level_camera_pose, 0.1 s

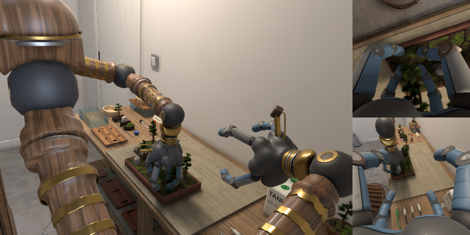R 201 354 654, -34 34 88, 75 66 3, 132, tips 0 -76 179, 76 0 179, 0 76 179, -76 0 179. L -18 621 866, -9 99 5, -89 -10 45, 43, tips 0 31 179, 34 0 179, 0 -32 179, -31 0 178. Base. Camera 690, 2 38 93, 100 -6 0
R550589413466534588575566503132t500500500i500500500m500500500r500500500 L495655467491599505411490545043t500500500i500500500m500500500r500500500 B500500500

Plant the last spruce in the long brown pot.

R550589413466534587575566503132 L495655467491599505411490545046t500501500i499500500m500499500r498500500
